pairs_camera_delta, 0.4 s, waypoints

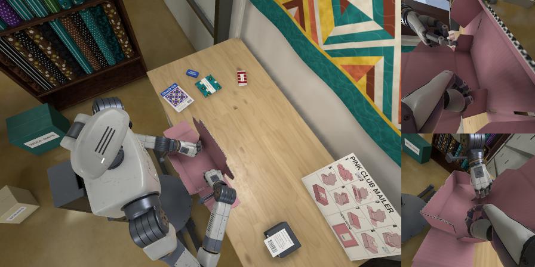R 50 245 1132, 3 39 92, -39 -84 37, 0, tips 33 78 95, 26 102 124, 5 41 64, -10 38 59, -22 37 54. L -17 75 1236, 48 -23 84, -79 -54 30, 0, tips 18 -41 124, 21 -54 126, 3 -49 125, -11 -41 115, -28 -49 110. Base. Camera 2021, -2 -40 -92

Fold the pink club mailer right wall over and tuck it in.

R: position x=+67 y=+52 z=-41 rotation rx=+0.1 ry=+5.7 rz=+13.4 thumb thumb_x=+1 thumb_y=+0 thumb_z=+0 index index_x=+3 index_y=+7 index_z=-2 middle middle_x=+0 middle_y=+0 middle_z=+0 ring ring_x=+0 ring_y=+0 ring_z=-1 little little_x=+0 little_y=+0 little_z=-1 | L: position x=+1 y=+3 z=+13 rotation rx=-1.3 ry=-0.9 rz=+0.8 grip=+1 thumb thumb_x=+2 thumb_y=-33 thumb_z=-19 index index_x=-2 index_y=+22 index_z=-10 middle middle_x=+1 middle_y=+8 middle_z=-5 ring ring_x=-1 ring_y=-7 ring_z=+6 little little_x=+0 little_y=-1 little_z=+0 | base forward=+0 left=+0 turn_left=+0.0
